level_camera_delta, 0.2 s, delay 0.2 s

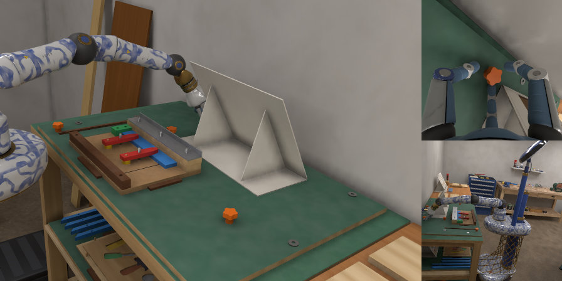R 52 553 1496, 59 79 14, 59 -30 -75, 52, tips 0 -34 146, 30 17 146, -29 17 147. Base. Camera 593, 3 39 92, 100 -8 0

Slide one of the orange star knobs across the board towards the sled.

R500501500500500500489t500506500i495497500m505496500
